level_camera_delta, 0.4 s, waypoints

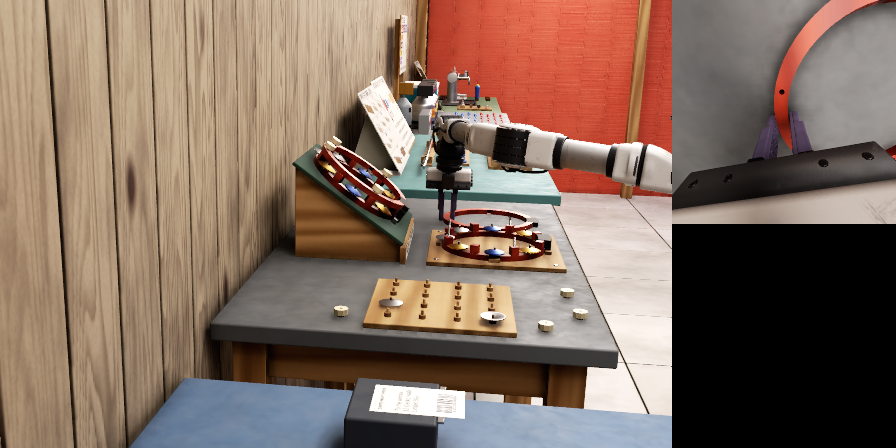R 290 478 2085, 0 100 1, 99 0 -15, 17. Base. Camera 490, 0 23 97, 100 -1 0

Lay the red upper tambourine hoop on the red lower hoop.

R501457494500500500483 B500500500
